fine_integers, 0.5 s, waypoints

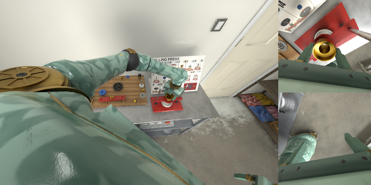R 351 -449 844, 0 0 -100, 0 -100 0, 110. L 514 113 915, 1 0 -100, -8 -100 -1, 60. Base. Head 40 55. Camera 88 46 1482, 44 37 -82, 64 -77 0
35120,-44882,84352,-31410,3,14,11000,51361,11347,91501,-31339,1267,-130,6017,0,0,0,6952,9540

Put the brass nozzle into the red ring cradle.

35095,-44870,84352,-31410,2,8,11000,51351,11372,90339,-31341,1262,-132,4719,1,-3,-1,6947,9540
